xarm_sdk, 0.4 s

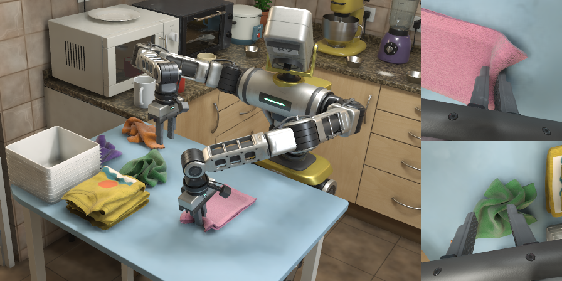R 401 -202 152, 0 0 -100, 100 3 0, 42. L 507 32 16, -23 -1 -97, 97 3 -23, 9. Base. Camera 1507 774 906, -72 -52 -46, -61 79 6
right.set_servo_cartesian([400.8, -202.0, 152.5, -179.9, -0.1, 91.9])
right.set_gripper_position(325)
left.set_servo_cartesian([507.4, 31.8, 16.3, -166.5, -0.1, 91.9])
left.set_gripper_position(68)
base.move(0.0, 0.0, 0.0)

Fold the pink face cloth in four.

right.set_servo_cartesian([401.2, -202.1, 152.0, -179.8, -0.1, 91.9])
left.set_servo_cartesian([507.4, 31.8, 12.3, -166.5, -0.1, 91.9])
left.set_gripper_position(33)
base.move(0.1, 0.0, 0.0)
